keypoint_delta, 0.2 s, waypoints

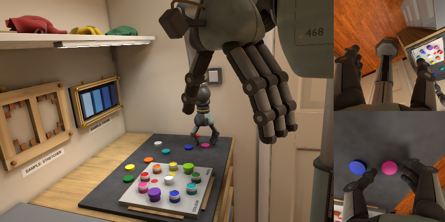R 142 452 1027, 1 100 -1, 99 -1 11, 56, tips 0 -38 145, 23 35 147, 0 36 147, -23 35 146. L 72 93 301, 0 100 0, -60 0 80, 126, tips 0 76 145, 23 -74 147, 0 -74 147, -23 -74 147. Base. Camera 1357, -3 27 96, 100 9 0

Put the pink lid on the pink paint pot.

R500511500518501502484501499t500507500i500493500m500493500r500493500 L500500500500500500500500500 B500500500
